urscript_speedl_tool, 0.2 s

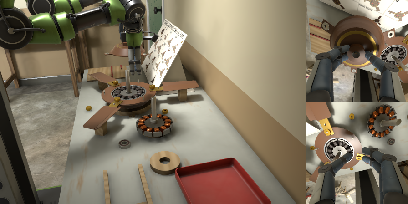R -73 334 935, 0 100 -5, -1 -5 -100, 24, tips 0 -21 146, 12 20 146, -12 20 146. L -131 309 1249, -1 100 4, 42 4 -91, 33, tips 0 25 145, 12 -24 147, -12 -25 146. Base. Camera 526, -2 45 89, 100 4 0

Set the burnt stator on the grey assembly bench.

speedl(in_tool([-0.099, -0.190, -0.016, -0.04, 0.00, 0.00]), a=5) # right
rq_move(206) # right
set_thumb([0.000, 0.000, 0.000]) # right
set_index([0.000, 0.000, 0.000]) # right
set_middle([0.000, 0.000, 0.000]) # right
speedl(in_tool([0.000, 0.000, 0.000, 0.00, 0.00, 0.00]), a=5) # left
rq_move(219) # left
set_thumb([0.000, 0.000, 0.000]) # left
set_index([0.000, 0.000, 0.000]) # left
set_middle([0.000, 0.000, 0.000]) # left
set_base([0.000, 0.000, 0.00])
